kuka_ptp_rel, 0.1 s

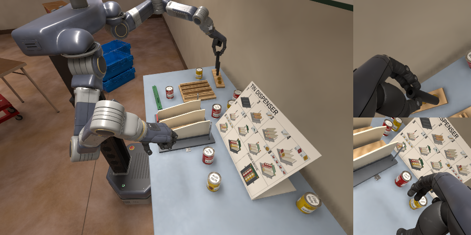R joints 92 48 -40 103 76 -111 -40, 336 -439 245, -1 0 -100, 86 51 -1, 59, tips 15 10 124, 24 83 125, 7 83 125, -10 40 66, -21 39 59. L joints 39 102 -99 76 74 -60 55, 646 226 266, 0 1 -100, -98 -18 0, 10, tips 15 -33 124, 24 -58 125, 6 -59 125, -10 -42 56, -22 -42 51. Torso joints 671. Base. Camera 417 -791 720, -4 72 -69, 100 0 -5

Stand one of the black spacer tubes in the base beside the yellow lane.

R: PTP_REL {A1 0.03, A2 -0.10, A3 -0.06, A4 0.00, A5 -0.08, A6 0.04, A7 -0.09}
R: GRIP(58.7)
L: PTP_REL {A1 -2.31, A2 0.13, A3 -0.11, A4 0.82, A5 -0.54, A6 -0.94, A7 1.86}
L: GRIP(0.0)
